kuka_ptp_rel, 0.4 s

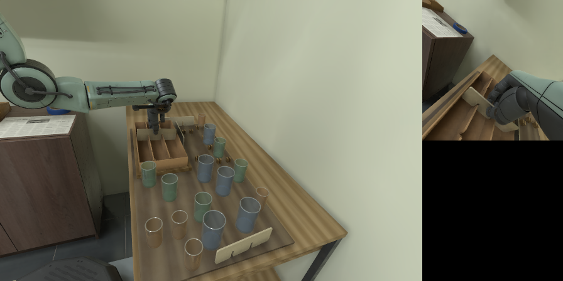R joints 37 13 75 41 -79 -83, 550 -179 890, 8 4 -100, 76 64 9, 0, tips 19 46 148, 30 64 149, 8 64 150, -13 48 74. Torso joints 832. Base. Camera -159 -619 1331, 84 21 -50, 30 -95 10

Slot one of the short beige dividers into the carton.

PTP_REL {A1 -0.04, A2 0.60, A3 -4.24, A4 0.54, A5 2.75, A6 -2.45}
SET_ring({ring_x 0.0, ring_y 1.4, ring_z -4.7})
